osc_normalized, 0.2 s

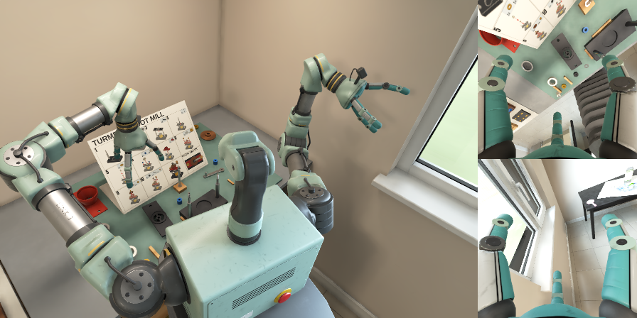R 149 -532 513, -90 -36 -24, -5 65 -76, 142, tips 0 -82 147, 71 41 147, -71 41 147. L 500 101 285, 0 -1 -100, 0 -100 1, 142, tips 0 82 147, 71 -41 147, -71 -41 147. Base. Camera -275 223 986, 62 -41 -67, -50 -86 6

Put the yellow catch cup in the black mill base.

[0.262, 0.045, 0.053, -0.245, 0.345, 0.009, -1.00, 0.000, 0.000, 0.000, 0.000, 0.000, 0.000, 0.000, 0.000, 0.000, 0.000, 0.000, 0.000, 0.000, 0.000, 0.000, -1.00, 0.000, 0.000, 0.000, 0.000, 0.000, 0.000, 0.000, 0.000, 0.000, 0.000, 0.000, 0.000]
